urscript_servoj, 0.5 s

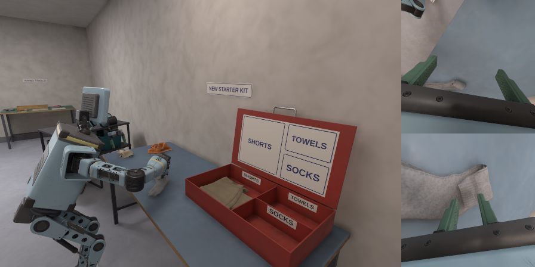R joints 104 56 -77 97 104 -62 41, 560 -217 876, 14 57 -81, 6 81 58, 35. L joints 149 60 -95 133 111 -77 12, 383 183 1032, 15 -28 -95, 88 47 1, 110. Torso joints 366. Base. Camera -19 -1481 1561, 58 78 -26, 80 -59 1
servoj([1.8132, 0.9737, -1.3410, 1.6936, 1.8112, -1.0894, 0.7120]) # right
rq_move(174) # right
servoj([2.6084, 1.0503, -1.6529, 2.3267, 1.9354, -1.3454, 0.2098]) # left
rq_move(0) # left
set_torso([0.366])
set_base([0.000, 0.000, 0.0000])

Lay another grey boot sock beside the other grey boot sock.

servoj([2.0005, 0.8475, -1.4531, 1.7208, 1.6218, -1.3280, 0.9751]) # right
rq_move(150) # right
servoj([2.6058, 1.0516, -1.6545, 2.3275, 1.9332, -1.3436, 0.2088]) # left
set_torso([0.367])
set_base([0.000, 0.000, -0.0001])
